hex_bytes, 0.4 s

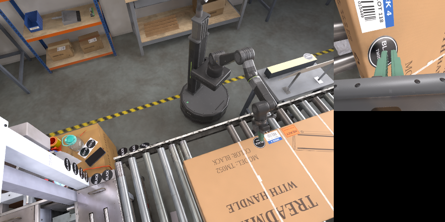R 534 1250 511, 18 82 -55, 25 -57 -78, 6. Base. Camera 2158, -5 86 51, 100 6 0

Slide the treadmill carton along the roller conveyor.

8E19C69CA5A8805802FFF800800800
